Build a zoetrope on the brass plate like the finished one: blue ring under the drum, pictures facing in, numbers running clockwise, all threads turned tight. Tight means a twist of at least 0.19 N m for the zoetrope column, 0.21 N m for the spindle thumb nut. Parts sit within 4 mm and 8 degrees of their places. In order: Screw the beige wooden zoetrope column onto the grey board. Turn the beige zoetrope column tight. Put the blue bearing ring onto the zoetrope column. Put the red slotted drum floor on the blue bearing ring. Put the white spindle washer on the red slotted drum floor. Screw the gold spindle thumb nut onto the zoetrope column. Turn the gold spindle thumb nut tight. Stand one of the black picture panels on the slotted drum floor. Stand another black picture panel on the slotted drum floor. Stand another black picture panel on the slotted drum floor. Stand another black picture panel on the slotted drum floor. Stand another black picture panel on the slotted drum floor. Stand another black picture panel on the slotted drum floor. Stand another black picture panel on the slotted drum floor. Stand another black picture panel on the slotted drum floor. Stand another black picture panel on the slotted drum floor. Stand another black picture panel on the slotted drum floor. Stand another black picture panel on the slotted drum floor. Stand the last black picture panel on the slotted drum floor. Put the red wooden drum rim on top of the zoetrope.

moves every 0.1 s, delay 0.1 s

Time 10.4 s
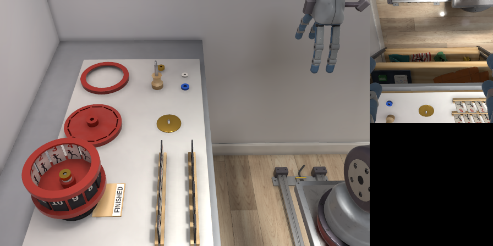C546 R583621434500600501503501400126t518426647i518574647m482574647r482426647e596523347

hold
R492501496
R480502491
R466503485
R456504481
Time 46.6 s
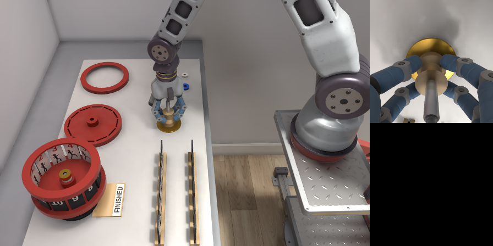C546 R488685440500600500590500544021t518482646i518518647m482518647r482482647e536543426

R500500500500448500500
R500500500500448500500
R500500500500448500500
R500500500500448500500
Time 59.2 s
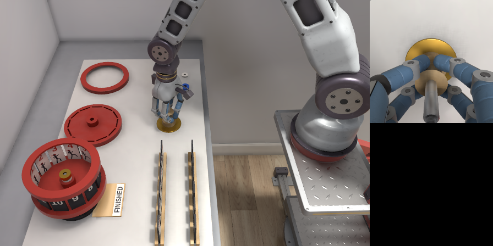C546 R488685440500600500442500419001t519493647i518509647m482509647r482490647e536543426

Rt500510494i500486493m500485492r500514493
Rt499519489i500474485m500473484r500526485
R500500500500502500500t499525485i500467478m500466477r500533479
R500499500500511500500t499518490i500475485m500475485r500523486
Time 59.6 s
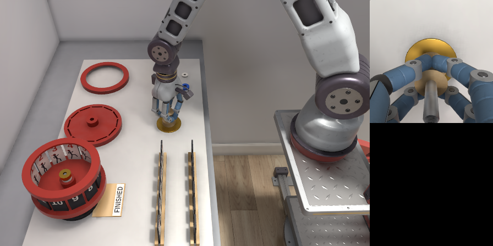C546 R488685440499600500441500419000t519496645i518506645m482505645r482495644e536543426

R500499500500523500500t499516491i500478487m500477487r500521488
R500499500500535500500
R500499500500542500500
R500499500500545500500
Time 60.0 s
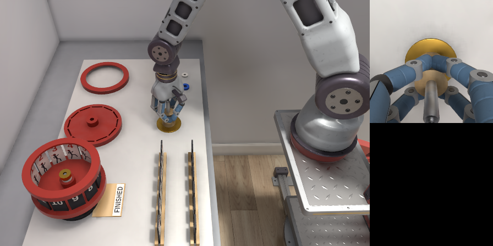C546 R488685440499600500411499455000t519496645i518506645m482505645r482495644e536543426

R500499500500546500500
R500499500500546499500
R500499500500546499500
R500499500500546500500
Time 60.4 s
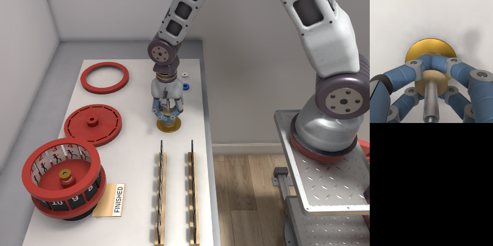C546 R488686440500600500402500521000t519496645i518506645m482506645r482495644e536543426

R500499500500546500500
R500499500500547500500
R500499500500547500500t499517490i500476486m500475485r500522487
R500499500500546500500t499520489i500473484m500472483r500525485
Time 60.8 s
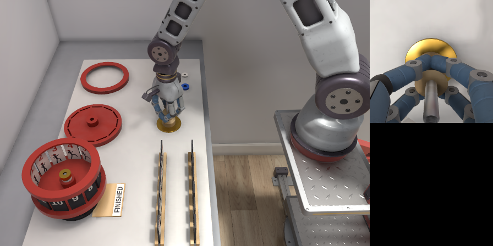C546 R488686440500600500438500578000t519495646i518505645m482506645r482496644e536543426

R500499500500546500500t499522486i500471481m500469479r500527482
R500499500500547500500t499524485i500471480m500467478r500528481
R500498500500547500500
R500498500500547501500
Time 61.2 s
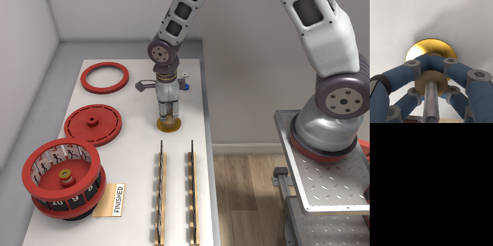C546 R488686440500600500501500600000t519492647i518501643m482509646r482501643e536543426

R500498500500547501500m500463476r500523483
R500498500499548500500
R500497500499548500500i500476483r500519485
R500498500500548499500i500476482
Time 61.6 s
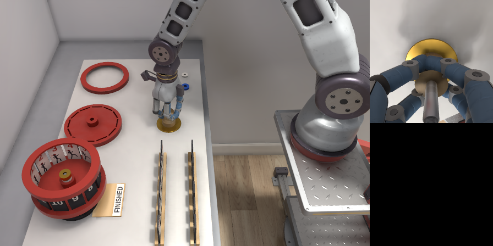C546 R488686440499600500564501577000t519490647i518498642m482513648r482505641e536543426

R500498500500548499500
R500498500500547500500
R500498500500546500500
R500499500500538500500t500529483
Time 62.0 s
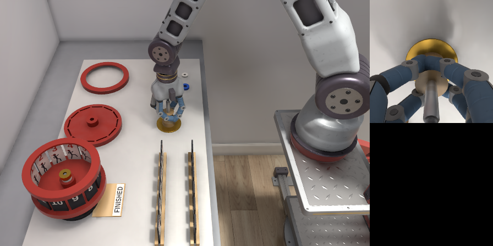C546 R487686440499600500598501521000t519490647i518498643m482512648r482505641e536543425

R501498500499527500500
R500499500499515500500
hold
Ri500478483
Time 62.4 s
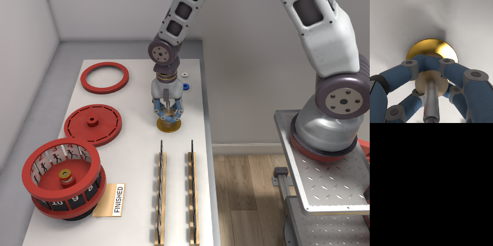C546 R488686440499600500600501497000t519490647i518497642m482513648r482505641e536543426

R500498500500502500500
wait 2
Rt499525487i500481487m500465480r500517487
Rt499515494i500489494m500476489r500507496
Rt499491504i500519507m500502502r500477509
Rt500461506i500548511m500536505r500447512
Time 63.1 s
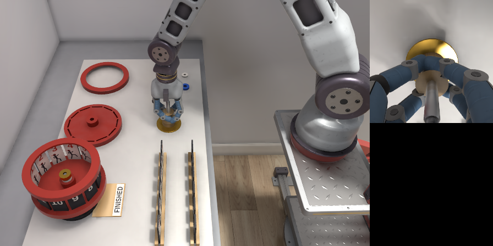C546 R488686440499600501600501497000t519489648i518497643m482513648r482505641e536543425

Rt500442500i500572506m500549502r500424506
Rt500454498i500571506m500555496r500424506
Rt500471493m500536493r500428502
Rt500487495i500530492r500472493
